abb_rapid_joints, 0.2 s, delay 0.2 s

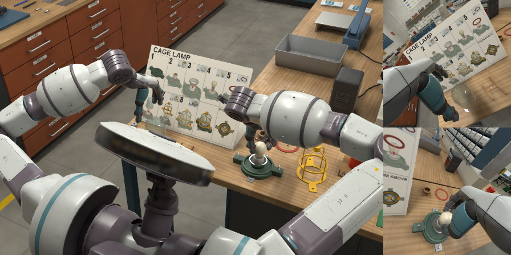R joints 146 33 -101 116 -108 96 -68, 706 -54 100, 0 3 -100, 85 -52 -2, 35, tips 21 32 153, 34 87 154, 9 88 154. L joints 110 73 -53 121 71 -84 44, 677 358 145, 1 0 -100, -100 1 -1, 103, tips 21 4 154, 34 -119 155, 9 -119 154. Torso joints 298. Base. Camera -391 -361 1021, 71 36 -60, 45 -89 -1
T_ROB_R: MoveAbsJ [145.7,33.5,-100.6,116.3,-108.0,96.2,-67.7], vmax, fine, tool0;
T_ROB_R: g_MoveTo 35.2;
T_ROB_R: Set_thumb [21.4,31.7,152.9];
T_ROB_R: Set_index [34.0,86.7,154.3];
T_ROB_R: Set_middle [9.0,88.0,153.9];
T_ROB_L: MoveAbsJ [110.2,73.4,-53.4,121.4,71.4,-84.2,43.5], vmax, fine, tool0;
T_ROB_L: g_MoveTo 102.5;
T_ROB_L: Set_thumb [21.2,3.7,153.6];
T_ROB_L: Set_index [34.1,-119.3,154.9];
T_ROB_L: Set_middle [8.8,-119.2,154.5];
Set_torso [298.2];
Set_base [0.0,0.0,0.0];

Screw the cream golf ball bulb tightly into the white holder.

T_ROB_R: MoveAbsJ [152.1,19.9,-111.5,100.4,-81.7,108.7,-25.2], vmax, fine, tool0;
T_ROB_R: g_MoveTo 20.4;
T_ROB_R: Set_thumb [23.3,47.6,148.7];
T_ROB_R: Set_index [32.9,79.5,152.1];
T_ROB_R: Set_middle [8.8,81.0,151.9];
T_ROB_L: MoveAbsJ [110.2,73.3,-53.4,121.3,71.4,-84.2,43.5], vmax, fine, tool0;
T_ROB_L: Set_thumb [21.3,3.6,153.6];
T_ROB_L: Set_index [34.1,-119.5,154.9];
T_ROB_L: Set_middle [8.8,-119.4,154.4];
Set_base [0.0,0.2,0.0];
